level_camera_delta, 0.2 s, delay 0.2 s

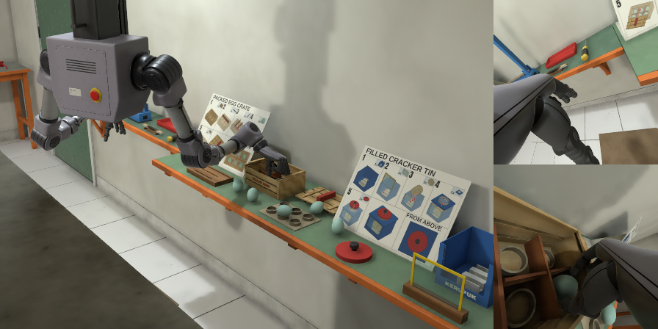R 131 892 2092, 7 93 -36, 97 -15 -21, 24, tips 14 19 125, 23 73 126, 5 43 66, -12 41 59, -27 39 53. L -602 843 2489, 0 100 0, -46 0 -89, 96, tips 15 12 123, 26 -105 124, 5 -106 125, -16 -106 122, -40 -102 103. Base. Camera 956, 0 37 93, 100 0 0

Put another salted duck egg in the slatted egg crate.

R512436483499503500499t501500500i500500500m500500508r500499506l500499505 L500500500 B500500500
